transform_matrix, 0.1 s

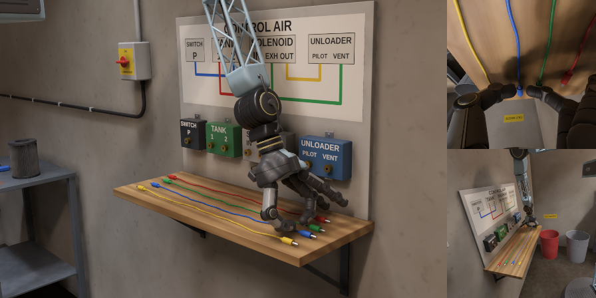R 476 -508 18, -8 -38 -92, 91 -40 9, 16, tips 0 -21 158, 30 125 157, 0 18 160, -30 125 157. Camera -527 -886 433, 85 48 -21, 48 -88 -3
matrix: 0.402 0.912 -0.078 0.476 0.835 -0.400 -0.378 -0.508 -0.376 0.087 -0.922 0.018; gripper: 0.016; thumb: 0.000 -0.021 0.158; index: 0.030 0.125 0.157; middle: 0.000 0.018 0.160; ring: -0.030 0.125 0.157

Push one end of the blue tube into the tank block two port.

matrix: 0.402 0.913 -0.075 0.476 0.835 -0.399 -0.379 -0.508 -0.376 0.090 -0.922 0.007; gripper: 0.013; thumb: 0.000 -0.019 0.157; middle: 0.000 0.016 0.159
